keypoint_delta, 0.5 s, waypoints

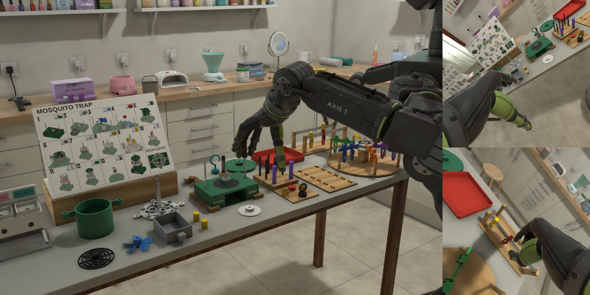R 486 513 1776, 1 100 -2, -78 2 62, 11, tips 15 28 124, 15 66 126, 7 43 74, -10 40 66, -22 39 59. L 91 335 869, 0 100 0, 56 0 -83, 96, tips 15 12 123, 21 -106 124, 4 -106 125, -13 -107 122, -28 -104 102. Base. Camera 646, -1 33 94, 100 2 0

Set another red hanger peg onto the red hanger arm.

R475518519488501501511500508t500501500i500500500m500500500r500500500l500500500 L499500500 B500500500
